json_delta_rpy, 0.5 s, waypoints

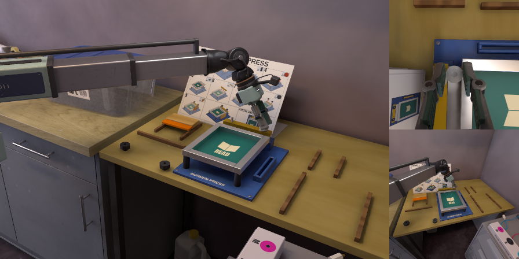R 691 -704 114, 5 -53 -85, -100 -6 -2, 26. Base. Camera -400 -1052 644, 78 44 -45, 51 -86 4

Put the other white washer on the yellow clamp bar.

{"arm": {"position": {"x": 25.2, "y": 120.8, "z": 5.7}, "rotation": {"roll": -2.5, "pitch": 0.8, "yaw": 34.4}, "grip": 0.00}, "base": {"forward": 0.0, "left": -0.5, "turn_left": 0.0}}
